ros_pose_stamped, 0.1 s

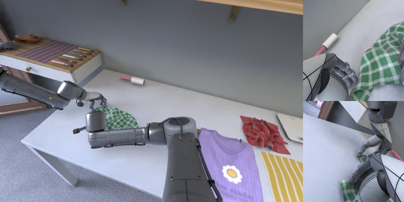R 546 200 17, 3 2 -100, 78 62 3, 34, tips 14 25 134, 25 76 135, 7 76 135, -11 76 131. L 678 286 17, 3 -1 -100, -89 45 -3, 43, tips 14 -21 134, 25 -80 136, 7 -80 135, -12 -80 131. Base. Camera 198 -170 673, 71 17 -69, 31 -95 8
right_pose: {position: {x: 0.5461, y: 0.2000, z: 0.0167}, orientation: {x: 0.433, y: 0.901, z: 0.012, w: 0.008}}
right_gripper: {position: 0.0343}
right_thumb: {thumb_x: 0.0144, thumb_y: 0.0253, thumb_z: 0.1343}
right_index: {index_x: 0.0246, index_y: 0.0758, index_z: 0.1353}
right_middle: {middle_x: 0.0066, middle_y: 0.0757, middle_z: 0.1353}
right_ring: {ring_x: -0.0112, ring_y: 0.0764, ring_z: 0.1313}
left_pose: {position: {x: 0.6781, y: 0.2861, z: 0.0166}, orientation: {x: -0.526, y: 0.850, z: -0.010, w: 0.009}}
left_gripper: {position: 0.0427}
left_thumb: {thumb_x: 0.0138, thumb_y: -0.0214, thumb_z: 0.1340}
left_index: {index_x: 0.0249, index_y: -0.0804, index_z: 0.1356}
left_middle: {middle_x: 0.0065, middle_y: -0.0803, middle_z: 0.1353}
left_ring: {ring_x: -0.0115, ring_y: -0.0805, ring_z: 0.1311}
base: {forward: 0.0000, left: 0.0000, turn_left: 0.000}

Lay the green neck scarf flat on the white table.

right_pose: {position: {x: 0.5459, y: 0.2001, z: 0.0140}, orientation: {x: 0.434, y: 0.901, z: 0.013, w: 0.008}}
right_gripper: {position: 0.0253}
right_thumb: {thumb_x: 0.0154, thumb_y: 0.0303, thumb_z: 0.1343}
right_index: {index_x: 0.0246, index_y: 0.0718, index_z: 0.1353}
right_middle: {middle_x: 0.0066, middle_y: 0.0708, middle_z: 0.1353}
right_ring: {ring_x: -0.0112, ring_y: 0.0713, ring_z: 0.1313}
left_pose: {position: {x: 0.6761, y: 0.2869, z: 0.0148}, orientation: {x: -0.526, y: 0.850, z: -0.011, w: 0.009}}
left_gripper: {position: 0.0328}
left_thumb: {thumb_x: 0.0148, thumb_y: -0.0263, thumb_z: 0.1340}
left_index: {index_x: 0.0249, index_y: -0.0744, index_z: 0.1356}
left_middle: {middle_x: 0.0065, middle_y: -0.0751, middle_z: 0.1353}
left_ring: {ring_x: -0.0115, ring_y: -0.0755, ring_z: 0.1311}
